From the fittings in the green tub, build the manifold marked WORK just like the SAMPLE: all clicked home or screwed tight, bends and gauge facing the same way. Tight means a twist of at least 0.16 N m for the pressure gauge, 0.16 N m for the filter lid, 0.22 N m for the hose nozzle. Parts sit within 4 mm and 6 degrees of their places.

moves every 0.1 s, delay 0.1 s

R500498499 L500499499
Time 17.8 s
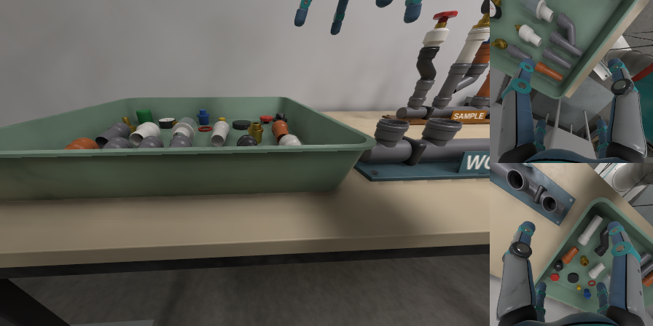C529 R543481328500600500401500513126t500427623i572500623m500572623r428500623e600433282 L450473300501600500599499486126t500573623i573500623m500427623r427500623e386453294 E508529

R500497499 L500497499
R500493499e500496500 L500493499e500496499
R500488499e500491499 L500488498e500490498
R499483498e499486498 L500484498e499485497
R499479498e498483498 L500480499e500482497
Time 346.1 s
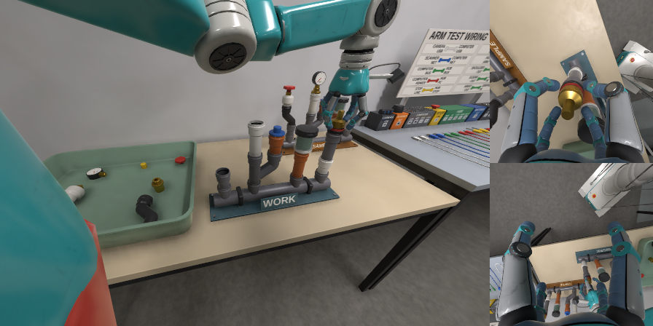C533 R593483289500600500427500568126t500427623i572500623m500572623r428500623e609437218 L568535359509599507559501419050t500532623i531500623m500468623r468500623e495490330 E543533

L500499499495446495500
L499498500495446495500
L499498500496458497500
L500499499498479499500
hold
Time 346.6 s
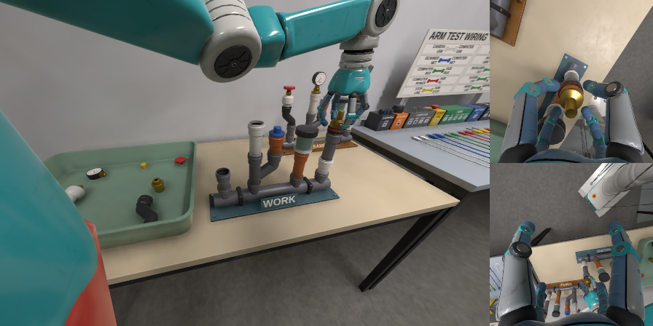C533 R593483289500600500427500568126t500427623i572500623m500572623r428500623e609437218 L568535359509599507599492494050t500532623i531500623m500468623r468500623e496492328 E543533

L499498499
hold
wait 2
Lt500495500i496500500m500504500r505500500
Lm500505500r506500500
Lt500495500i495500500m500505500r506500500
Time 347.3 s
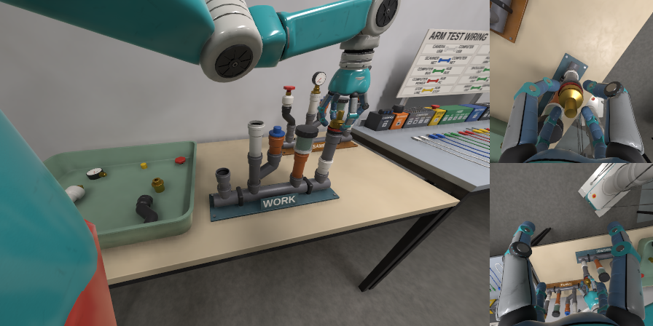C533 R593483289500600500427500568126t500427623i572500623m500572623r428500623e609437219 L568535359509599507600492495049t500531623i531500623m500469623r469500623e497492328 E543533

Lt500495500i495500500m500505500r506500500
Lt500495500i496500500m500505500r506500500
Lt500495500i495500500m500505500r506500500
Lt500499500i495500500m500505500r506500500
Lt500498499i499500499m500501499r503500499
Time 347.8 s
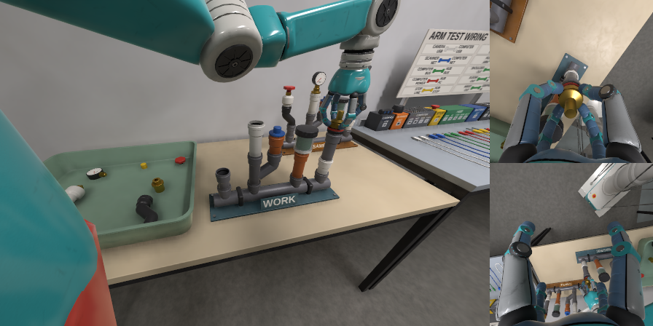C533 R593483289500600500427500568126t500427623i572500623m500572623r428500623e609437219 L568535359509599507600492495034t500523624i525500623m500476623r477500624e497492328 E543533

Lt500492497i491500496m500510496r511500495
Lt500486494i482500492m500518492r519500490
L499499499501504500500t500482492i477500489m500523489r524500487
L499498499502522501500t500483492m500522489
L499499499504542503500e497495506
L499499500505552505500
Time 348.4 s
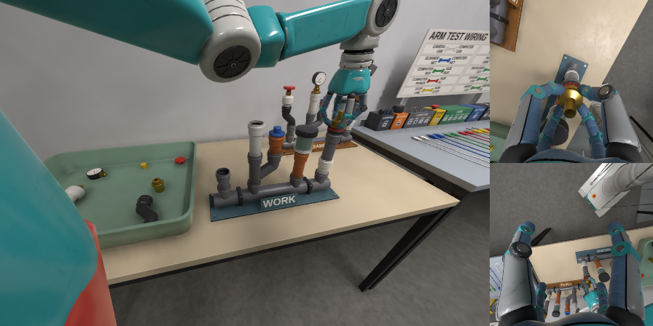C533 R593483289500600500427500568126t500427623i572500623m500572623r428500623e609437218 L568535359509599507593494464030t500522623i523500622m500478623r479500623e496491329 E543533

L499499500505554505500
L499499499505554505500
L499499499505554505500
L499499500505554505500
L499499500505554505500t500485493m500523488
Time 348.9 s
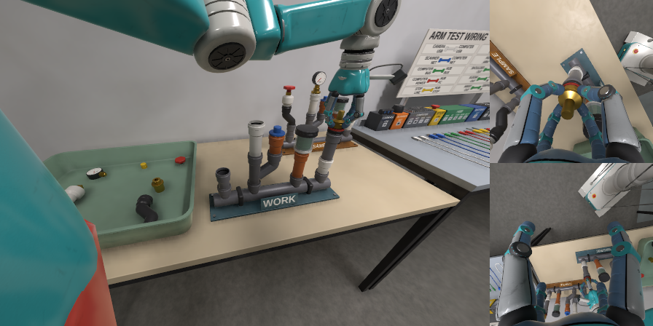C533 R593482289500600500427500568126t500427623i572500623m500572623r428500623e609437219 L568535359509599508529505404030t500521623i523500622m500477623r480500623e495489330 E543533

L500499500506554504500
L500499499506554504500
L500499499506554505500e498494503
L500500499506554505500
L500500499506554505500
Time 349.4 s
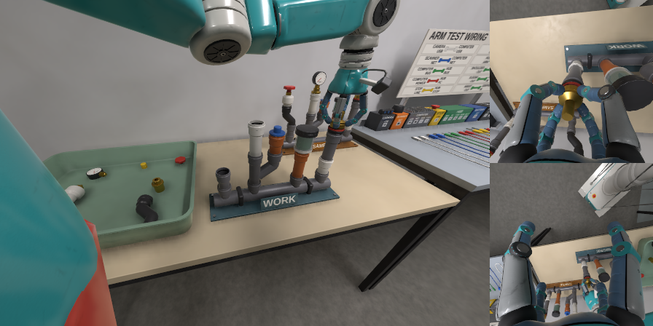C533 R593482289500600500427500568126t500427623i572500623m500572623r428500623e609437219 L568535359510599508435512425029t500521622i522500622m500478623r479500623e494487332 E543533

L500500499505554505500
L500500499505554505500
L500500498506554505500
L500501498506554504500
L499501498505555504500
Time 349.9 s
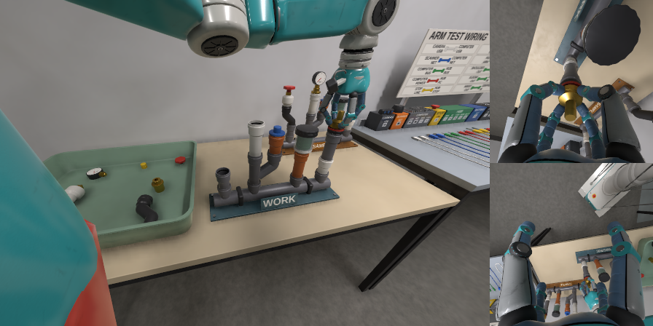C533 R593482289500600500427500568126t500427623i572500623m500572623r428500623e609437219 L568535359510599508404508525029t500521623i522500622m500479623r480500623e493484333 E543533

L499501498505555505500
L499501498505554505500e500493502
L499501498505554505500
L499501498506554505500
L499502498506554505500
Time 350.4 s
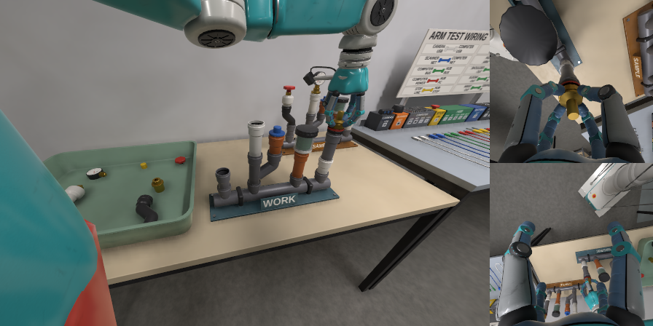C533 R593482289500600500427500568126t500427623i572500623m500572623r428500623e609437219 L568535359510599507470496595028t500521623i522500622m500479622r480500623e493482334 E543533

L499502499505554505500i480500491m500520491
L499502499505554505500
L498502499506554505500
L498502499506554504500
L499502499505551504500
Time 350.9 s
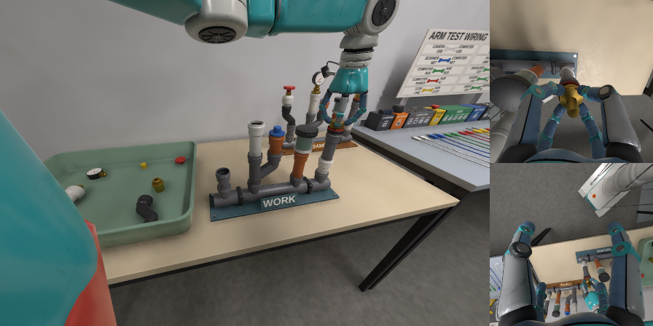C533 R593483289500600500427500568126t500427623i572500623m500572623r428500623e609437219 L568535359509599507557489582028t500521623i522500622m500479622r480500623e493480334 E543533

L499502500503532503500
Lt500486493i484500493m500518492r520500490
L499504500501502500500t500488495i487500495m500515494r515500493
hold
hold
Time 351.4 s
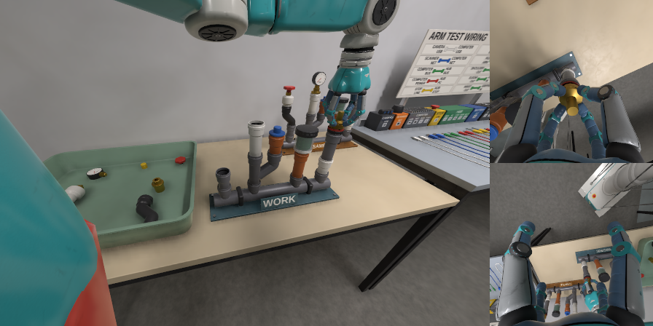C533 R593483289500600500427500568126t500427623i572500623m500572623r428500623e609437219 L568534359510599507584488553028t500521623i520500622m500480622r482500622e494480334 E543533

L500499500500500500500
hold
hold
hold
L499498499500500500500
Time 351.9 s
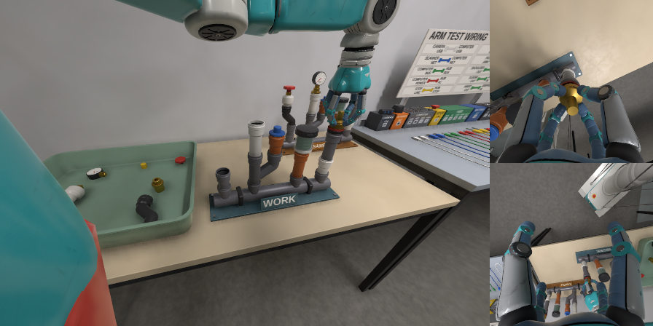C533 R593482289500600500427500568126t500427623i572500623m500572623r428500623e609437219 L568534359509599507584489553028t500520623i520500622m500480622r482500622e494480334 E543533

hold
Lt500488494i487501493r515501493
hold
Lt500489495i488501494m500514494
Lt500495498i494500497m500507497r507500497
L500500500t500504502i501500500m500499500r500500499
Lt500506502i502500500m500497500r498500500
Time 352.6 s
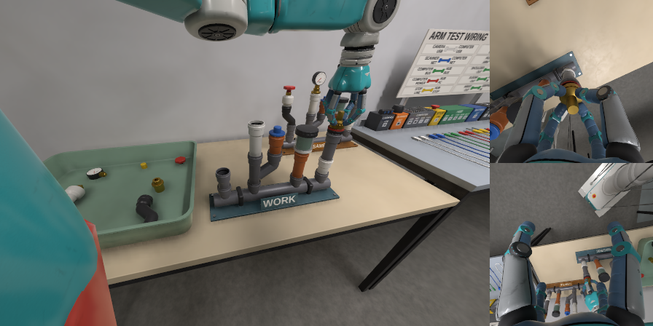C533 R593482289500600500427500568126t500427623i572500623m500572623r428500623e609437219 L568534359509599507584489553023t500517621i520500622m500481622r481500623e494480334 E543533

Lt500507502i503500501m500496501r497500500
Lt500507501i504500500m500495500r496500500
Lt500510500i509500500m500489500r489500500
Lt500508500i510500500m500488501r488500500
Li507500500m500492501r492500500
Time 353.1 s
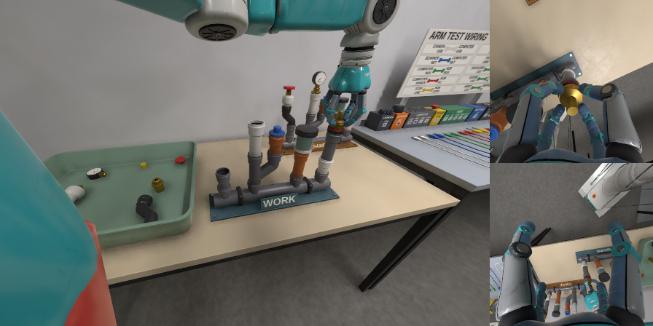C533 R593483289500600500427500568126t500427623i572500623m500572623r428500623e609437218 L568534359509599507584489553038t500526623i525500622m500475622r476500622e494480334 E543533

Li503500501m500498501
hold
L499500499499485499500
L498502500497464497500r500500501
L498503500496451496500
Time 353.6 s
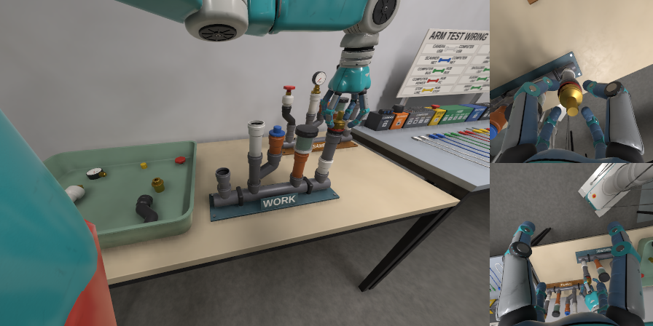C533 R593482289500600500427500568126t500427623i572500623m500572623r428500623e609437218 L568535359509599507575489566050t500531623i532500623m500468623r468500623e493481334 E543533

L499500500496447495500
L500499499495447495500
L499498499495447495500
L499499499495447496500
L500498499495447496500e501502498
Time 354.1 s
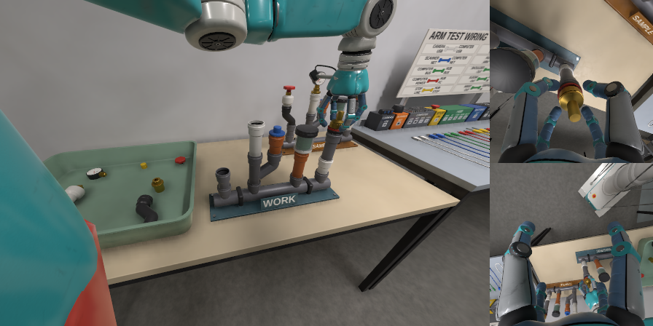C533 R593482289500600500427500568126t500427623i572500623m500572623r428500623e609437218 L568535359510599507486494599050t500532623i532500623m500468623r468500623e493483333 E543533

L500498499495446495500
L499498499495446495500
L499499499495447496500
L499499499495447496500
L500498499495447495500e500501500
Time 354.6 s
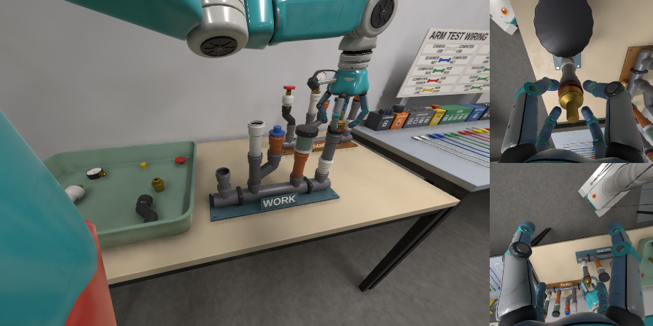C533 R593482289500600500427500568126t500427623i572500623m500572623r428500623e609437218 L568535359510599508414505551050t500532623i532500623m500468623r468500623e493485333 E543533

L500498499495447495500
L499498500495446495500
L499499499495447496500
L499498499495447496500
L499499499496446495500
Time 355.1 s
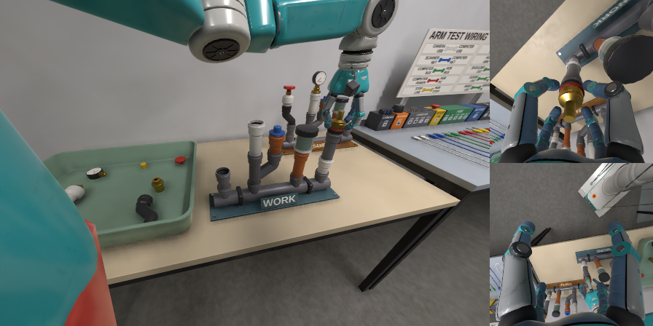C533 R593482289500600500427500568126t500427623i572500623m500572623r428500623e609437218 L568535359510599508411512456050t500532623i532500623m500468623r468500623e494486332 E543533

L499499499496447495500
L500498499495447495500
L500498500496460496500
L499499500498482499500
L499499499500496500500
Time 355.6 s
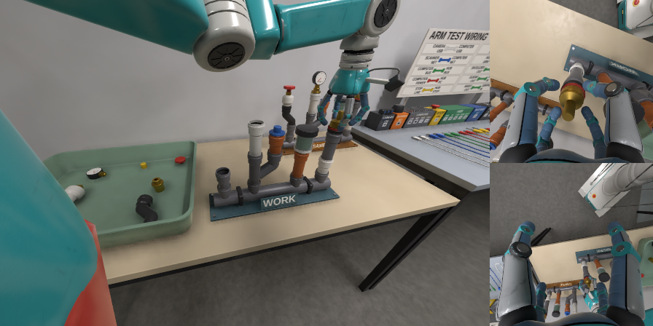C533 R593482289500600500427500568126t500427623i572500623m500572623r428500623e609437219 L568535359509599508483510402050t500532623i532500623m500468623r468500623e495489330 E543533

hold
L499498499
Lt500499500i499500500m500501500r502500500
Lt500495500i494500500m500505500r506500500
hold
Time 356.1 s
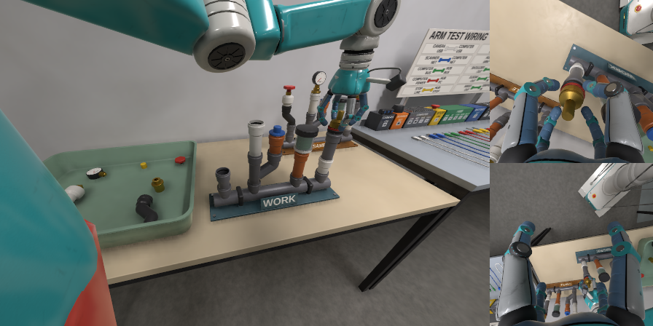C533 R593482289500600500427500568126t500427623i572500623m500572623r428500623e609437218 L568535359509599508486510401047t500530623i530500623m500470623r470500623e495489330 E543533

Lt500495500i494500500m500505500r506500500
Lt500495500i494500500m500505500r506500500
Lt500495500i494500500m500505500r506500500
Lt500495500i494500500m500505500r506500500
Lt500501500i499500499m500503500r501500499
